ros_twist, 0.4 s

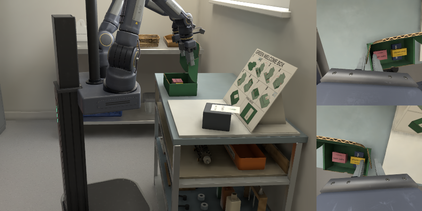R 459 -80 185, 22 -1 -97, -3 -100 0, 30. L 523 145 186, 19 -12 -97, -49 -87 1, 20. Base. Camera -332 -1600 554, 35 87 -34, 93 -37 2

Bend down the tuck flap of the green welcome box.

right_twist: {linear: {x: 0.000, y: 0.000, z: 0.017}, angular: {x: 0.00, y: 0.00, z: 0.00}}
right_gripper: {position: 0.030}
left_twist: {linear: {x: 0.000, y: -0.001, z: 0.016}, angular: {x: 0.00, y: -0.01, z: 0.00}}
left_gripper: {position: 0.020}
cmd_vel: {linear: {x: 0.000, y: 0.000}, angular: {z: 0.000}}
